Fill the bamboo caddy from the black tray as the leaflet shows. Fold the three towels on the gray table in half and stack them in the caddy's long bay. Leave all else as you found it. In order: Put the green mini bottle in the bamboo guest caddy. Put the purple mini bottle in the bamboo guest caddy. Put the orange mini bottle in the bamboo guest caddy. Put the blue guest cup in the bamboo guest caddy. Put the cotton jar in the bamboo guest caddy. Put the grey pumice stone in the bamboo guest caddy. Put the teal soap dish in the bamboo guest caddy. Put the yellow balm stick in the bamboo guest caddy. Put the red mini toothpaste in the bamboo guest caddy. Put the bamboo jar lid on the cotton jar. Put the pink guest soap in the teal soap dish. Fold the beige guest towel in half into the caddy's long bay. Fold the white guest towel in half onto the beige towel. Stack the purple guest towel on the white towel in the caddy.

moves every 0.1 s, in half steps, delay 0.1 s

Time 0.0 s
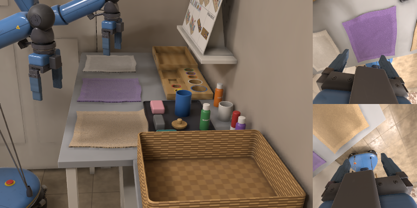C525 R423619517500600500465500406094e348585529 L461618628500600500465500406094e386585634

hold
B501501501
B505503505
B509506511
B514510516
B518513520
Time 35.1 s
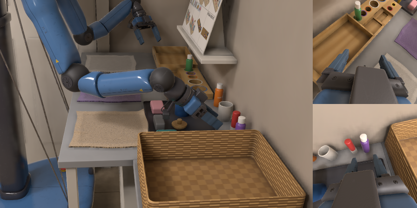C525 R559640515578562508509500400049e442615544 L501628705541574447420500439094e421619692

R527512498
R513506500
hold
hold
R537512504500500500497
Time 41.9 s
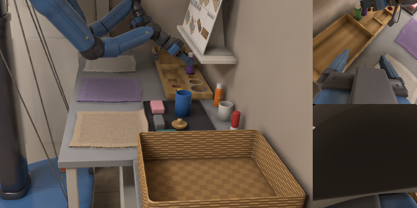C525 R550637659578562507509500400030e445605601 L501628705541574447420500439094e421619692

hold
hold
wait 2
R500498497
hold
hold
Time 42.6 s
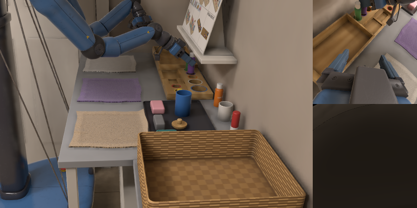C525 R550637658578562507509500400030e445605601 L501628705541574447420500439094e421619692

hold
R500502500
R501506502500500503500
R501510502
R500514500500500503500
R498516501
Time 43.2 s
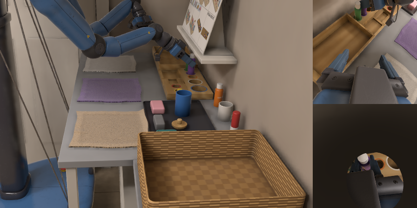C525 R551640659577563507509500400030e446605601 L501628705541574447420500439094e421619692

R500516500
R500516500
R499514498
R497508500
hold
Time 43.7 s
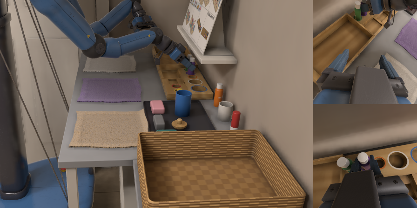C525 R551644659577563507509500400030e446605601 L501628705541574447420500439094e421619692

hold
hold
R500502500500500500510
R500502500500500500505
hold
hold
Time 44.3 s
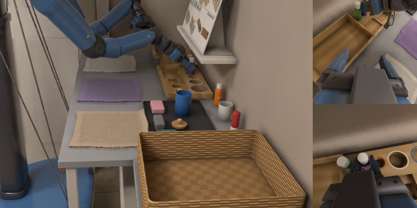C525 R550644659577563507509500400038e445605601 L501628705541574447420500439094e421619692

hold
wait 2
R500498500
hold
hold
R492496499
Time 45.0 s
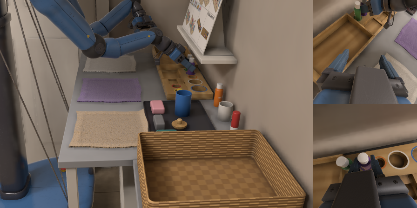C525 R551644659577563507509500400035e446605601 L501628705541574447420500439094e421619692

R483492498
R479492497
R477492498
R469488497
R458480490500500500503
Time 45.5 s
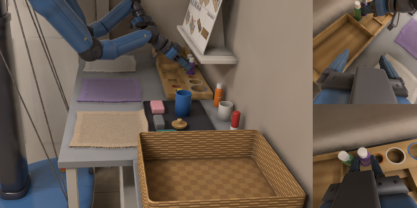C525 R544641658577563507509500400035e441608599 L501628705541574447420500439094e421619692

R455476462500504500500
R463472432500506497505
R479478411500508497500
R497484399499512498507
R509490394500512500500
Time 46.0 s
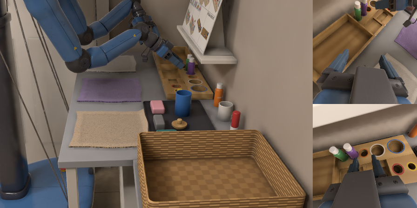C525 R537635639578562502503500400042e431617588 L501628705541574447420500439094e421619692

R514494395502510499500
R520500398499510498500
R527504400499510498500
R530506401500510500500
R530508401500510500503
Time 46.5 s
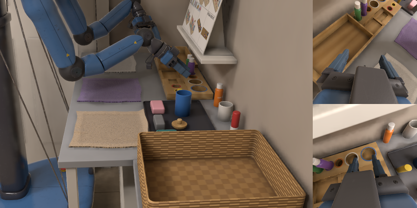C525 R543636611578562495494500400042e429620577 L501628705541574447420500439094e421619692

R535508404500508500500
R541512412500506500500
R546516433499504498500
R548518455
R540514473
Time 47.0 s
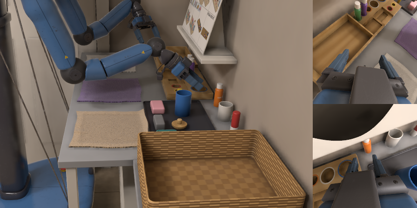C525 R555640590578561492489500401045e434620572 L501628705541574447420500439094e420619692

R526510484
R512504493
R503500497
hold
hold
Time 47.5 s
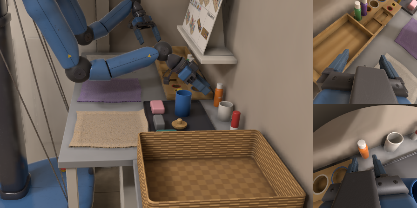C525 R558641588578561491489500401045e436619572 L501628705541574447420500439094e421619692

hold
hold
R500498503
hold
hold
R500500500
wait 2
R514504499500502500497
R527510496
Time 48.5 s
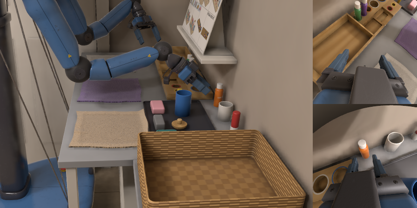C525 R559641588578561491489500401045e437618572 L501628705541574447420500439094e421619692

R533512493
R532512495
R523508497
R514502499
R510500497
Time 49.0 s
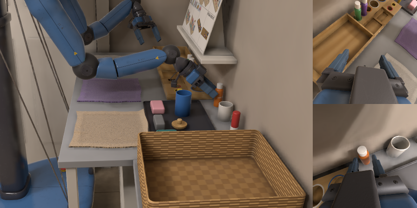C525 R567644587578561491488500401042e444615573 L501628705541574447420500439094e421619692

R512500498
R512502498
R510502500
R506500501
hold
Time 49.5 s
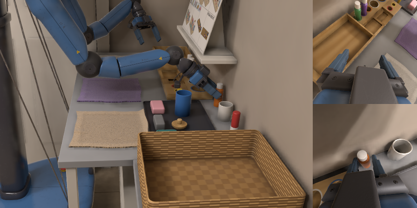C525 R570645587578561491488500401042e446614573 L501628705541574447420500439094e421619692

hold
R500500500500500500495
hold
hold
hold
hold
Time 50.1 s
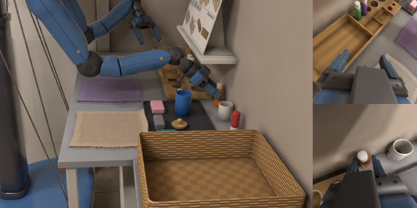C525 R570645587578561491488500401039e446614573 L501628705541574447420500439094e421619692

R499498498500500500495
hold
R500500500500500500495
hold
hold
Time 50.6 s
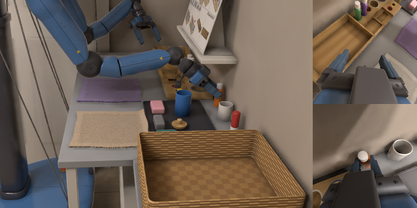C525 R570644587578561491488500401030e446614573 L501628705541574447420500439094e421619692

hold
R500500500501500502495
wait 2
R493492501
R488484502
R478482502
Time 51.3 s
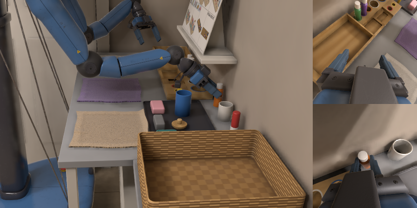C525 R569644587578562491488500401030e445614573 L501628705541574447420500439094e421619692

R465484505
R448478512
R434472518
R432472525
R437476536
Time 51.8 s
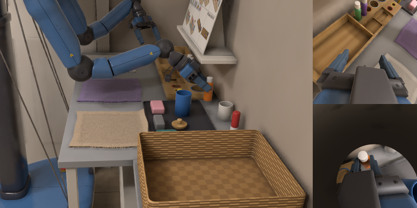C525 R556638590578562491488501401030e434619573 L501628705541574447420500439094e421619692

R451484553497496500500
R466492569497492500500
R478496577500490500500
R482496579500488500500
R484498581500488500500
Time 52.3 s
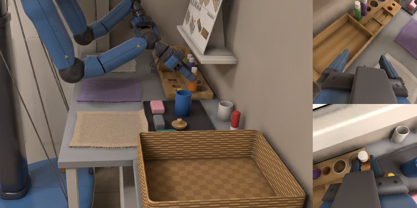C525 R545635605578562494493500400030e430620576 L501628705541574447420500439094e421619692

R482500579500488500500
R482498579500488500500
R485498580502488499500
R488500580500490500500
R491502580500490500500
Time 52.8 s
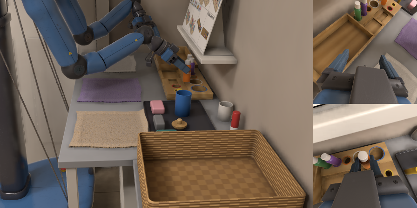C525 R540634629579561504505499400030e431618584 L501628705541574447420500439094e421619692

R504504577
R520508569
R535508546
R543506521
R536504506
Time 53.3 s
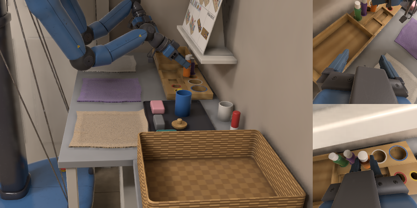C525 R545636647579561506508499400030e439612593 L501628705541574447420500439094e421619692

R525500502
R511498501
hold
hold
hold
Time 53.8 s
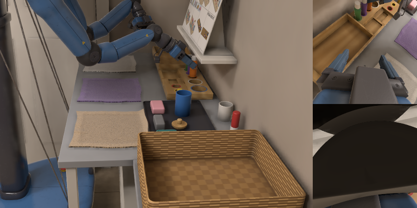C525 R550637647579561506509499400030e442610594 L501628705541574447420500439094e421619692

R500502500502498499500
R500506500502498496500
R500510500
R498514501
R500516500
R500516500
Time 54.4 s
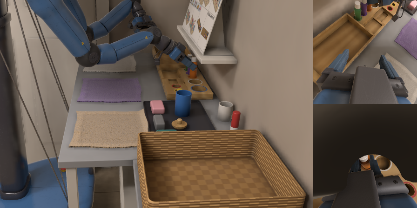C525 R550639648580560507509500400030e441611594 L501628705541574447420500439094e421619692

R499514498
R499514498
R500510500
R500502500
hold
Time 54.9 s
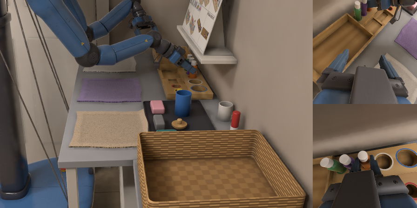C525 R550642647580560507509500400030e441611593 L501628705541574447420500439094e421619692

hold
R500502500500500500510
R500502500500500500505
hold
R500500500
hold
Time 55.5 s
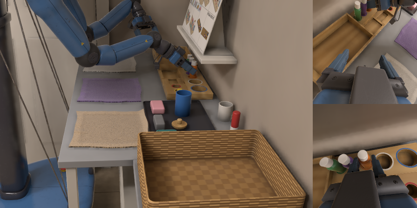C525 R550643648580560507509500400035e441611593 L501628705541574447420500439094e421619692

hold
hold
hold
R492496499
R483494498
R477492498
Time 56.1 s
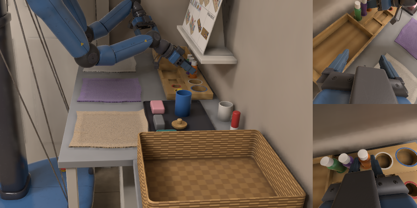C525 R548642647580560507509500400035e439612593 L501628705541574447420500439094e421619692

R477490498
R469488497
R461482493500500500508
R445476478
R434472461500500500517
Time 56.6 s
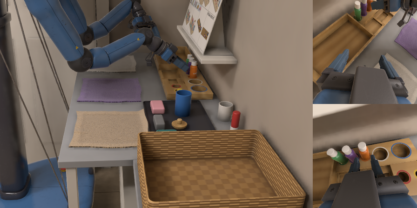C525 R538638645580560508510500400035e432617588 L501628705541574447420500439094e421619692

R438476440500500503500
R448484424500500503523
R453488417
R454488416500502500509
R459490415498502501500
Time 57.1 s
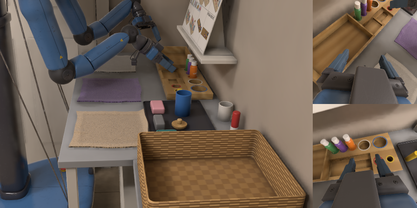C525 R523633625579561508510500400071e417624574 L501628705541574447420500439094e421619692

R464494413
R476498408
R488502406500500500505
R494506404
R494506404500502500500
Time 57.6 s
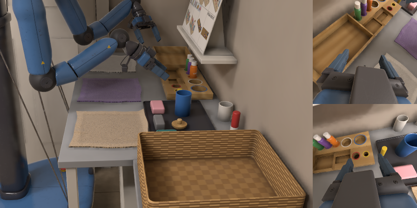C525 R517633599578562508510500400076e403626563 L501628705541574447420500439094e421619692

R495504406
R495506406500500500504
R499512408
R504518411
R510520424
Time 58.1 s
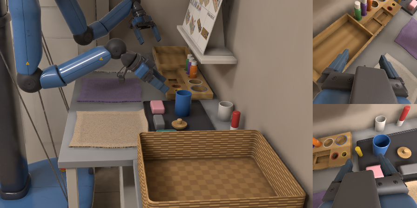C525 R516635576578562508510501400080e396625562 L501628705541574447420500439094e421619692

R513522440
R513518459
R508512472
R504504486
R501500494
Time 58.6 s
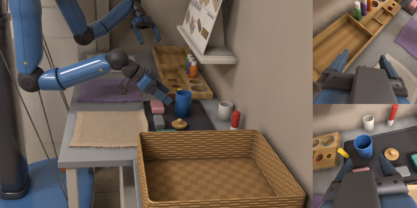C525 R519640563578562508510501400080e396625563 L501628705541574447420500439094e421619692

hold
R500500500
R504502502500502500497
R521510501
R540518501
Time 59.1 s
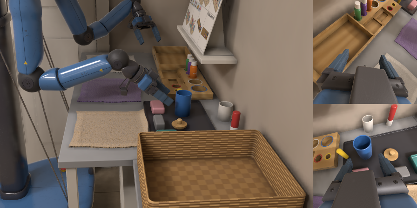C525 R521641563579562507509500400080e398626563 L501628705541574447420500439094e421619692

R549522503498500501495
R549522503498500501496
R537514504
R523506502
R518502500
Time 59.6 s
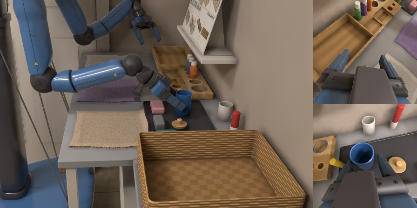C525 R532646564578562507509500400073e408625562 L501628705541574447420500439094e421619692

R517502502
R511502501
hold
hold
hold
hold
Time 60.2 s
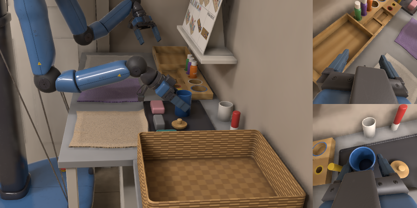C525 R535646564578562507509500400073e411625562 L501628705541574447420500439094e421619692

R500498500500500500495
hold
hold
hold
hold
hold
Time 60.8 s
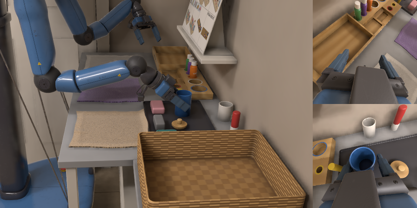C525 R535646564578562507509500400068e411625562 L501628705541574447420500439094e421619692

R500500500500500500495
hold
R499500498500500500495
hold
R500500500500500500495
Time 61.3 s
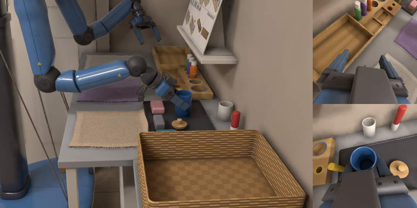C525 R535646564578562507509500400059e411625562 L501628705541574447420500439094e421619692

hold
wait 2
R498480501
R498456501
R499434511
R495422525
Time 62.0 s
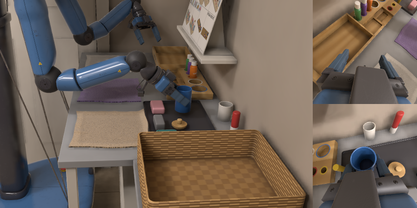C525 R535637565578562507509500400059e413625562 L501628705541574447420500439094e421619692

R494430549
R494448572
R497474585
R503492591
R507502593
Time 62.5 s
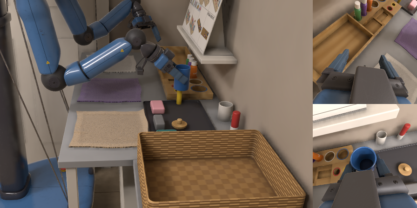C525 R534626584578562506508499400059e417624566 L501628705541574447420500439094e421619692

R508506592
R520516584502500499500
R537528576
R551536565
R557540554502498499500
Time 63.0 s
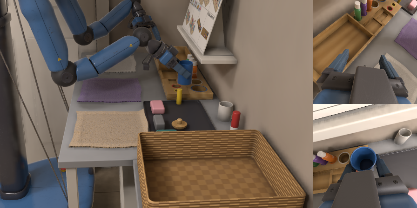C525 R542632607578562506508500400059e426622573 L501628705541574447420500439094e421619692

R559534537
R553524521
R542514510
R528506503
R516502500
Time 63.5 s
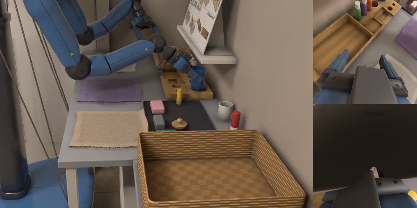C525 R554638613579561507509500400059e435618577 L501628705541574447420500439094e421619692

hold
hold
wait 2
R502502499
R502506499498500501500
R500510500
